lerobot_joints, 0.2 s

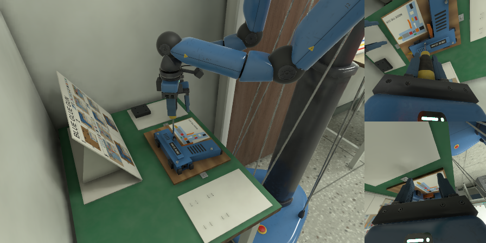R joints 28 -6 82 28 -87 -112, 366 -247 827, 9 49 -87, -98 18 0, 60. L joints -38 20 80 0 -101 11, 455 -81 967, 0 0 -100, 45 89 0, 30. Torso joints 832. Base. Camera 660 542 1432, -28 -73 -62, -93 37 -1
{"right_j1.pos": 27.9, "right_j2.pos": -5.5, "right_j3.pos": 81.8, "right_j4.pos": 28.5, "right_j5.pos": -86.8, "right_j6.pos": -111.7, "right_grip.pos": 64, "left_j1.pos": -38.4, "left_j2.pos": 20.3, "left_j3.pos": 80.1, "left_j4.pos": -0.1, "left_j5.pos": -100.7, "left_j6.pos": 11.5, "left_grip.pos": 32, "t1.pos": 832.0, "forward.pos": 0.0, "left.pos": 0.0, "turn_left.pos": 0.0}

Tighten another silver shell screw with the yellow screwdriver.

{"right_j1.pos": 27.9, "right_j2.pos": -5.4, "right_j3.pos": 81.7, "right_j4.pos": 28.5, "right_j5.pos": -86.8, "right_j6.pos": -111.6, "right_grip.pos": 64, "left_j1.pos": -38.3, "left_j2.pos": 20.3, "left_j3.pos": 79.5, "left_j4.pos": 0.0, "left_j5.pos": -99.9, "left_j6.pos": -17.3, "left_grip.pos": 0, "t1.pos": 831.7, "forward.pos": -0.1, "left.pos": 0.0, "turn_left.pos": 0.0}
